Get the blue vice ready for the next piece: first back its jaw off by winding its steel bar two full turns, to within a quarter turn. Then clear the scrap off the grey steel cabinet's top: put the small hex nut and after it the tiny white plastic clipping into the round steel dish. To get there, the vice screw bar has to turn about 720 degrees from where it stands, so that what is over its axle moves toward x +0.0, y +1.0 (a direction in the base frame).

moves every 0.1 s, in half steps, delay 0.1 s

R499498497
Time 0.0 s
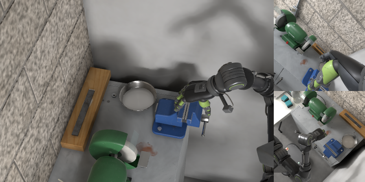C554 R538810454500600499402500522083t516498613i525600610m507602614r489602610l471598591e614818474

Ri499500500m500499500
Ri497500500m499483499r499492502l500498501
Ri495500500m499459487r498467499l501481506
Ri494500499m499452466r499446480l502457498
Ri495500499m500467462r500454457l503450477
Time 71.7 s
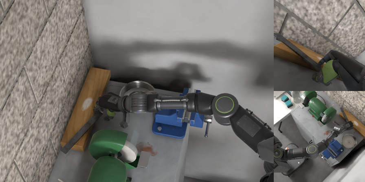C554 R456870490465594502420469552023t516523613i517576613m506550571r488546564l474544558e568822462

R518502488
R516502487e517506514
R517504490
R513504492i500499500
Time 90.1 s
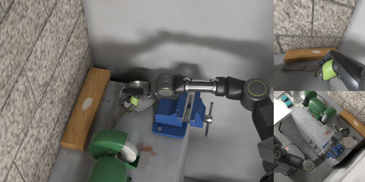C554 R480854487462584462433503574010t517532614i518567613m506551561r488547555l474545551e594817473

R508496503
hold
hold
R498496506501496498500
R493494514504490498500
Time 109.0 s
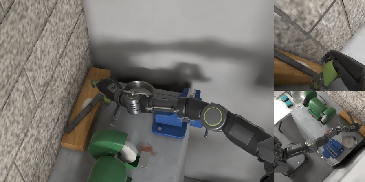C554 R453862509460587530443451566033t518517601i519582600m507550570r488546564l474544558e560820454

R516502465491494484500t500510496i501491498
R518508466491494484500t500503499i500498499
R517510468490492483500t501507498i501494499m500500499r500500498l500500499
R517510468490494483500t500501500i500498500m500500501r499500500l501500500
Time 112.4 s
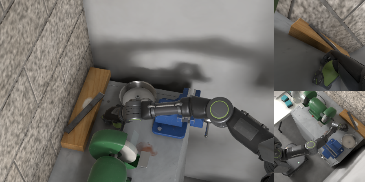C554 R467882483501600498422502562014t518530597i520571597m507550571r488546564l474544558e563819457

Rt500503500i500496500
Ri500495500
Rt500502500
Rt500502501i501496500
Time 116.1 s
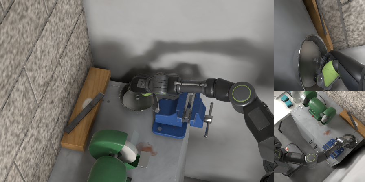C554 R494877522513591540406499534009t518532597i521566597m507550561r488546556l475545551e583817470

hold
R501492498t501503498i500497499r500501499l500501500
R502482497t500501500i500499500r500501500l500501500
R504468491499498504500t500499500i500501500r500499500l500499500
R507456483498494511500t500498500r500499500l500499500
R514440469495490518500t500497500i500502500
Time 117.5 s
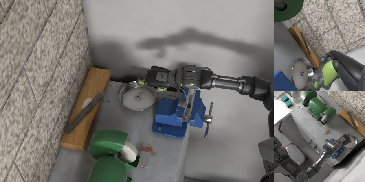C554 R504841501471590533407465514032t518518599i519583598m507550570r488546562l474543557e618825474

R520452460505486511500
R510476478504492505500
hold
R499498497
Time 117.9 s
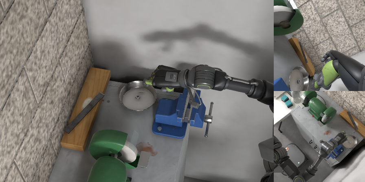C554 R508833494463587533409459505032t518517599i519583598m507550570r488546564l474543558e621827473

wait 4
R498500496
hold
hold
hold
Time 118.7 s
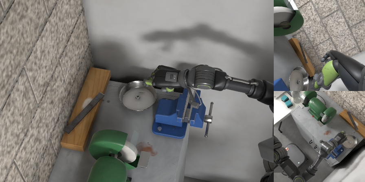C554 R507833494463587533409459505032t518517599i519583598m507550570r488546564l474543558e621827473

hold
hold
hold
hold
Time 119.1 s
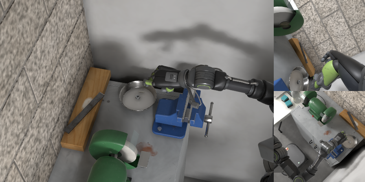C554 R507833494463587533409459505032t518517599i519583598m507550570r488546564l474543558e621827473

hold
hold
hold
hold
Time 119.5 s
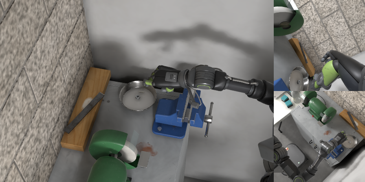C554 R507833494463587533409459505032t518517599i519583598m507550570r488546564l474543558e621827473

done
